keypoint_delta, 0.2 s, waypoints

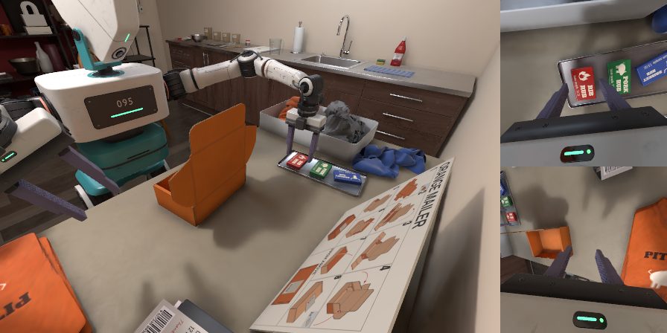R -278 297 313, 26 91 33, -69 42 -59, 60. L 199 456 745, 0 100 1, 79 0 -61, 77. Base. Camera 495, 1 57 82, 100 -2 0

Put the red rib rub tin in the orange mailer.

R500500500 L499516500500500499501500499 B500500500
